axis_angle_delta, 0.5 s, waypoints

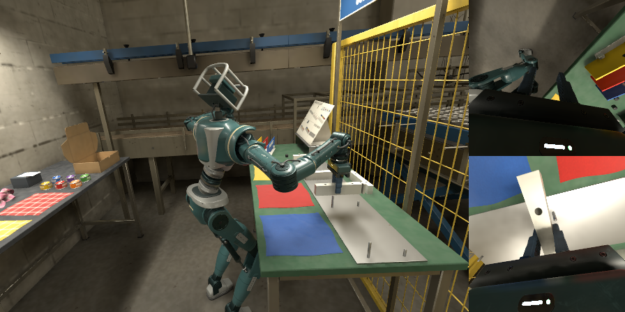R 291 -519 99, 0 1 -100, 51 86 1, 24. L 287 362 154, -1 -1 -100, 98 -18 -1, 42. Base. Camera -498 -1112 559, 45 84 -30, 87 -49 -7

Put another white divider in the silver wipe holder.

right position: 4.4 -0.3 -1.1; rotation: 0.28 0.18 -0.94 0.2; gripper: 0.0
left position: 0.0 0.0 0.0
base: 0.0 0.0 0.0
